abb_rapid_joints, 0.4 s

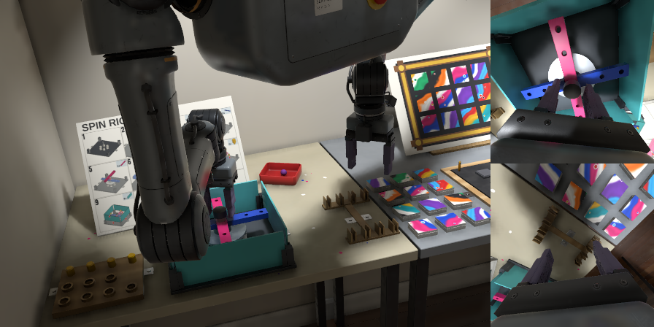R joints 59 78 -124 140 -42 -48 21, 127 -300 134, 0 0 -100, -94 -33 0, 76. L joints -9 6 -39 108 -5 -98 -6, 288 27 91, 0 0 -100, 77 64 0, 46. Torso joints 587. Base. Camera -539 500 645, 75 -51 -42, -60 -79 -11
T_ROB_R: MoveAbsJ [59.3,78.1,-123.6,139.8,-41.6,-48.5,21.4], vmax, fine, tool0;
T_ROB_R: g_MoveTo 76.4;
T_ROB_L: MoveAbsJ [-8.7,6.1,-39.1,108.1,-4.9,-97.6,-6.2], vmax, fine, tool0;
T_ROB_L: g_MoveTo 45.5;
Set_torso [586.7];
Set_base [0.0,0.0,0.0];

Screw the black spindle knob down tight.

T_ROB_L: MoveAbsJ [-5.7,8.9,-46.4,107.8,15.2,-97.8,31.4], vmax, fine, tool0;
